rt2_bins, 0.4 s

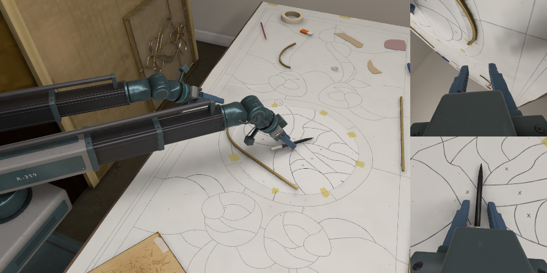R 641 -806 19, 44 -47 -76, -73 -68 0, 30. L 676 -527 74, 62 -57 -54, 18 77 -61, 34. Camera -261 -882 881, 66 28 -70, 39 -92 0

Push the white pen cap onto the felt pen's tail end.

0 127 128 136 119 118 128 65 128 128 128 128 128 128 148
